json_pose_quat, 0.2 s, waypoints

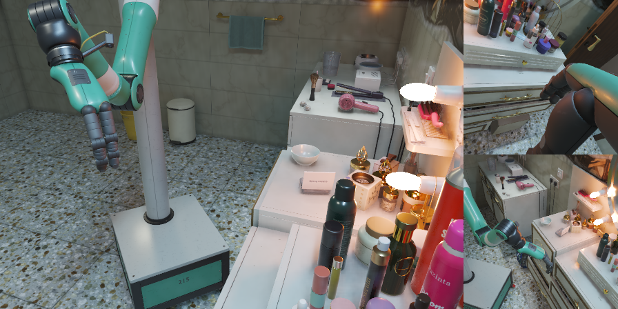R 692 -271 251, -1 1 -100, 100 9 -1, 105, tips 21 -4 154, 30 121 155, 6 123 154. Camera 1394 -316 577, -80 39 -47, 44 90 0
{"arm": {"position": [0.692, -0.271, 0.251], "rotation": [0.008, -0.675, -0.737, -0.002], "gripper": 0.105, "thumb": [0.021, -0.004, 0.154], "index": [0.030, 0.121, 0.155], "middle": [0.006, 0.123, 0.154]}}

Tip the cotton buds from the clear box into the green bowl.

{"arm": {"position": [0.696, -0.219, 0.247], "rotation": [0.020, -0.656, -0.755, -0.005], "gripper": 0.097, "thumb": [0.021, 0.004, 0.155], "index": [0.030, 0.116, 0.155], "middle": [0.006, 0.121, 0.154]}}
